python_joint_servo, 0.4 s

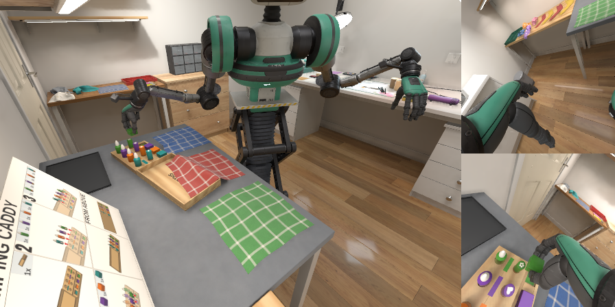R joints -30 1 74 127 -1 -99 77, -20 -618 104, 7 -10 -99, -77 -64 1, 29, tips 15 24 124, 23 68 125, 6 68 125, -10 43 56, -22 42 51. L joints -27 28 67 122 77 -97 -41, 239 503 189, 0 0 -100, -94 34 0, 96, tips 15 12 123, 21 -106 124, 4 -106 125, -13 -107 122, -28 -104 102. Torso joints 299. Base. Camera 940 -320 512, -84 14 -52, 18 98 -2
right.servo_j([-0.529, 0.010, 1.289, 2.211, -0.019, -1.721, 1.340])
right.gripper.move(0.029)
right.move_thumb(0.015, 0.024, 0.124)
right.move_index(0.023, 0.068, 0.125)
right.move_middle(0.006, 0.068, 0.125)
right.move_ring(-0.010, 0.043, 0.056)
right.move_little(-0.022, 0.042, 0.051)
left.servo_j([-0.463, 0.487, 1.164, 2.126, 1.337, -1.694, -0.723])
left.gripper.move(0.096)
left.move_thumb(0.015, 0.012, 0.123)
left.move_index(0.021, -0.106, 0.124)
left.move_middle(0.004, -0.106, 0.125)
left.move_ring(-0.013, -0.107, 0.122)
left.move_little(-0.028, -0.104, 0.102)
torso.move(0.299)
base.move(0.000, 0.000, 0.000)

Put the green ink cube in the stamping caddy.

right.servo_j([-0.689, -0.086, 1.162, 2.202, 0.025, -1.574, 1.508])
right.gripper.move(0.014)
right.move_thumb(0.015, 0.040, 0.120)
right.move_index(0.022, 0.059, 0.123)
right.move_middle(0.006, 0.059, 0.122)
right.move_ring(-0.010, 0.043, 0.055)
right.move_little(-0.021, 0.041, 0.052)
left.servo_j([-0.463, 0.487, 1.162, 2.125, 1.336, -1.693, -0.723])
